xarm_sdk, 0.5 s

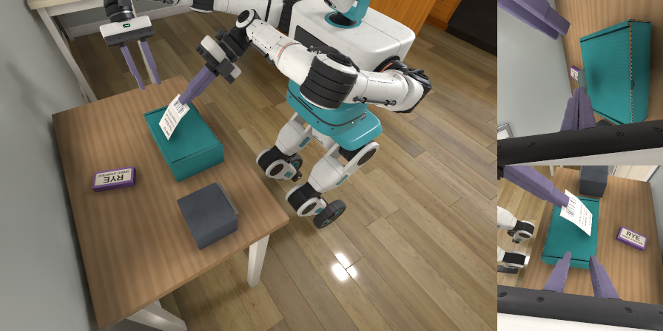R 587 -211 172, 0 57 -82, 100 -1 0, 38. L 531 -80 178, 82 0 -58, -58 1 -82, 0. Base. Camera 688 490 644, -33 -50 -80, -85 53 2
right.set_servo_cartesian([586.9, -210.8, 171.8, -179.7, -35.1, 89.1])
right.set_gripper_position(249)
left.set_servo_cartesian([531.0, -79.6, 178.2, -125.3, 0.5, -90.1])
left.set_gripper_position(0)
base.move(0.0, 0.0, 0.0)

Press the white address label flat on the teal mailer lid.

right.set_servo_cartesian([585.8, -188.2, 167.0, -180.4, -35.0, 89.5])
left.set_servo_cartesian([530.9, -79.1, 163.4, -125.2, 0.2, -90.5])
left.set_gripper_position(1)
